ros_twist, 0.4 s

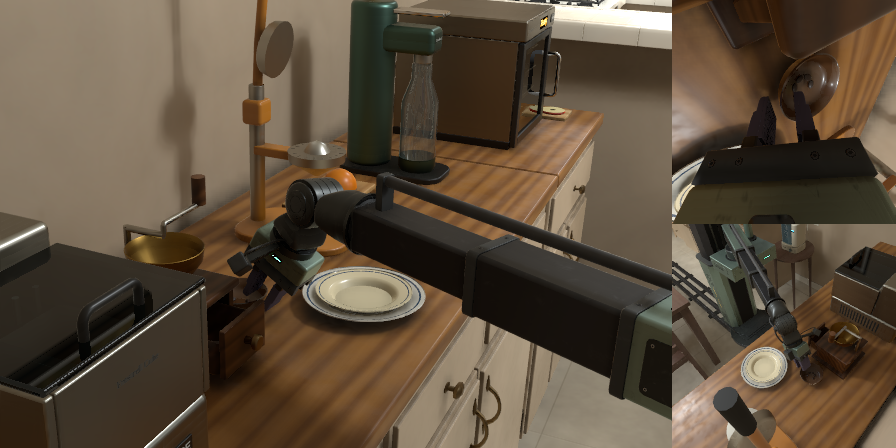R 828 -296 39, 48 -4 -88, 87 -8 48, 25. Camera 248 730 627, 38 -84 -38, -91 -42 2

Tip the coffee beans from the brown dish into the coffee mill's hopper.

twist: {linear: {x: 0.011, y: -0.001, z: -0.021}, angular: {x: 0.03, y: 0.26, z: 0.00}}
gripper: {position: 0.019}
